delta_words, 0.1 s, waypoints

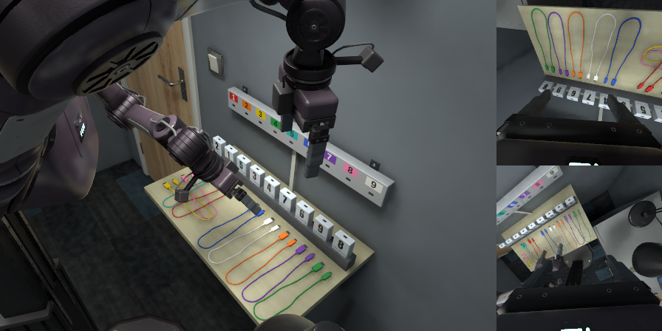R 80 333 456, -1 100 8, 25 8 -96, 105. L -16 605 609, 52 84 12, -55 23 80, 109. Base. Camera 796, 0 63 77, 100 0 0

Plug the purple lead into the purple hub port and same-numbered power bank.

R left 11 down 25 near 6 tipaway 12 cw 1 tipleft 1 close 40 L right 33 down 24 near 17 tipnear 10 ccw 9 tipright 1 close 39 B500500500
